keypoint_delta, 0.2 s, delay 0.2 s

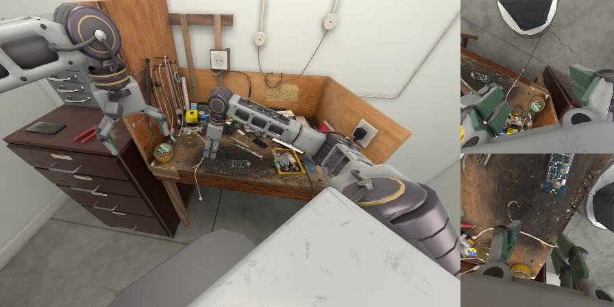R -80 495 535, -22 97 4, -12 1 -99, 68. L -234 283 338, 0 100 0, -81 0 -58, 112. Camera 1343, 0 70 71, 100 0 0

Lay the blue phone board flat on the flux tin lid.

R593519492493502487512500499 L500500500500500500500500500
